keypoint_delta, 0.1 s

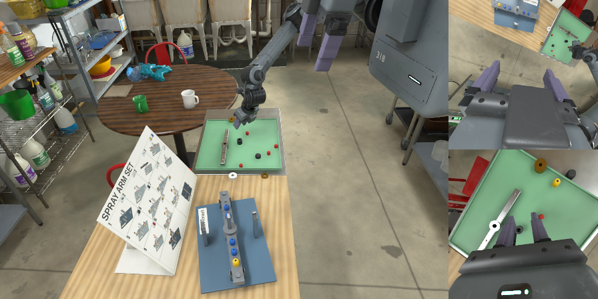R 9 741 1095, -31 86 39, 79 0 61, 33. L 163 233 586, -17 98 11, -13 -13 98, 94. Base. Camera 1687, -5 63 78, 100 8 0

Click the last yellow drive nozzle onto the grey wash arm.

R504503548507500512514500502 L500500500 B500500500
